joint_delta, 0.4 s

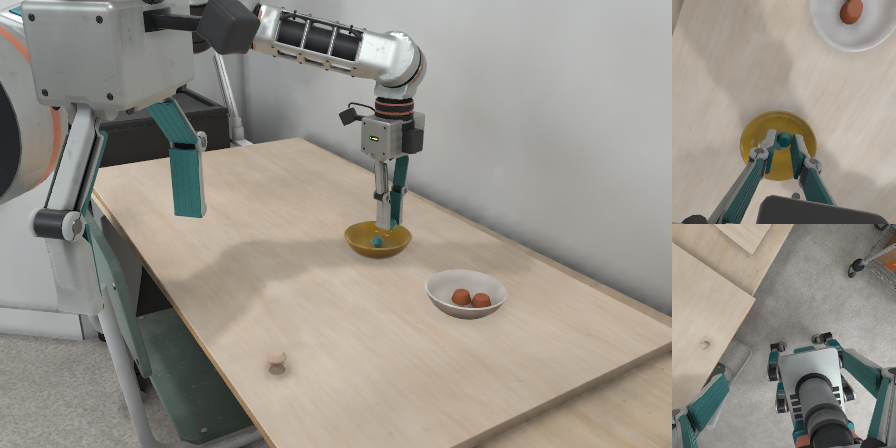R joints 138 0 -88 93 -92 110 -122, 412 78 315, 0 0 -100, 0 -100 0, 144. L joints -19 104 19 77 133 -92 -11, 506 716 94, 0 0 -100, -50 -86 0, 21. Torso joints 173. Camera 638 -290 521, -20 89 -40, 97 22 1

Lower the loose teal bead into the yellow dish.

R501500500500500500500501 L473498501494488530481497
